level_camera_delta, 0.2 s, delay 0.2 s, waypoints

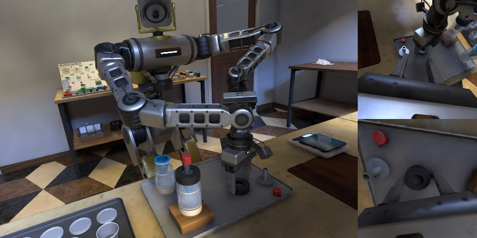R 145 403 554, 0 100 0, -71 0 -71, 71. L 187 270 677, -6 63 -78, -100 0 8, 43. Base. Camera 429, -3 33 95, 100 8 0

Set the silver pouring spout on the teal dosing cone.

R500507500500500500500 L500500500500500500500 B499500500
